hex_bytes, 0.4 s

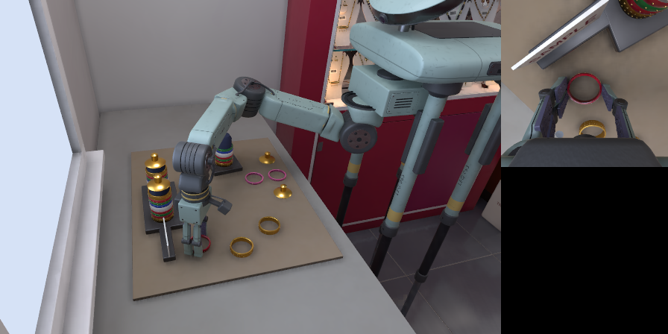R -105 662 635, 1 100 0, 24 0 97, 58. Base. Camera 691, 2 56 83, 100 -4 0

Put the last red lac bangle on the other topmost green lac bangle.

850AB95AC8038017C4997800800800
